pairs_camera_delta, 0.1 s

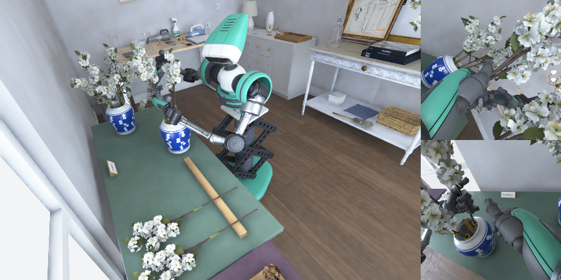R -268 -313 1313, 61 78 -12, -76 54 -35, 0, tips 64 96 79, 23 64 95, 5 66 100, -12 62 95, -30 56 82. L -271 -276 1211, 5 -79 61, 100 0 -8, 0, tips 56 -99 78, 22 -51 64, 5 -44 53, -13 -42 51, -29 -47 64. Base. Camera 1591, -9 -80 -60

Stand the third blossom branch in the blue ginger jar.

R: position x=+0 y=+0 z=+0 thumb thumb_x=+0 thumb_y=+0 thumb_z=+0 index index_x=+0 index_y=+0 index_z=+0 middle middle_x=+0 middle_y=+0 middle_z=+0 ring ring_x=+0 ring_y=+0 ring_z=+0 little little_x=+0 little_y=+0 little_z=+0 | L: position x=+9 y=+26 z=+18 rotation rx=+0.0 ry=+0.1 rz=+0.0 thumb thumb_x=+0 thumb_y=-1 thumb_z=+0 index index_x=+0 index_y=+0 index_z=-1 middle middle_x=+0 middle_y=+0 middle_z=+0 ring ring_x=+0 ring_y=+0 ring_z=+0 little little_x=+0 little_y=+0 little_z=+1 | base forward=+0 left=+0 turn_left=+0.0
